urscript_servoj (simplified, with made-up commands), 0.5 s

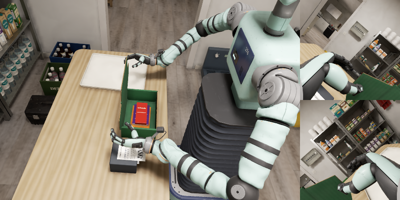R joints 19 51 -49 100 99 40 21, 515 -203 183, 62 79 1, 79 -62 1, 42, tips 13 12 105, 17 66 105, 3 67 105. L joints 19 51 -50 100 100 39 21, 518 197 182, 61 -79 0, -79 -61 0, 48, tips 13 -9 105, 18 -70 106, 4 -70 105. Torso joints 342. Base. Camera 444 709 919, -4 -67 -74, -100 -3 8
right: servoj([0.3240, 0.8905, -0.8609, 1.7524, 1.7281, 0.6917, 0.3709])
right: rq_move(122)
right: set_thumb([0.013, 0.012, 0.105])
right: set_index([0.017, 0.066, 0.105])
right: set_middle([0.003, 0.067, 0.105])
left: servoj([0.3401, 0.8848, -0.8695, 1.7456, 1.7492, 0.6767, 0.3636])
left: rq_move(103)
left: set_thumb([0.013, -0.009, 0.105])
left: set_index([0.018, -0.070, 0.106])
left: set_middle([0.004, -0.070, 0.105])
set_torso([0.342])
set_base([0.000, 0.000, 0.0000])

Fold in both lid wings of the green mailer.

right: servoj([0.3609, 0.7786, -0.8938, 1.7620, 1.8181, 0.7491, 0.1669])
right: rq_move(123)
left: servoj([0.3681, 0.8014, -0.8952, 1.7546, 1.8172, 0.7206, 0.2103])
left: rq_move(124)
left: set_thumb([0.013, -0.013, 0.105])
left: set_index([0.018, -0.066, 0.106])
left: set_middle([0.004, -0.067, 0.105])
set_base([0.000, 0.000, -0.0002])
